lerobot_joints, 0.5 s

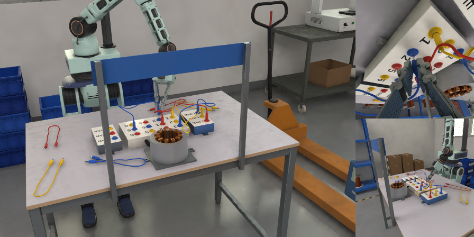R joints -48 49 -2 106 -62 37 136, 485 251 900, 45 -32 -83, 57 82 -1, 11. Torso joints 451. Base. Camera 1983 -203 1546, -86 31 -41, 35 94 -3
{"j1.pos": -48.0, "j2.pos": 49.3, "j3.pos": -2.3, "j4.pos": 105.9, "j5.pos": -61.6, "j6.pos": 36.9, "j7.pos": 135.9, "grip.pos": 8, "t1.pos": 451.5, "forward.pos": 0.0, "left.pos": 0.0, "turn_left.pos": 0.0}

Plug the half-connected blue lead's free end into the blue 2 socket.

{"j1.pos": -48.4, "j2.pos": 50.3, "j3.pos": -2.7, "j4.pos": 105.5, "j5.pos": -62.0, "j6.pos": 36.4, "j7.pos": 136.8, "grip.pos": 0, "t1.pos": 451.6, "forward.pos": -0.1, "left.pos": 0.0, "turn_left.pos": 0.0}
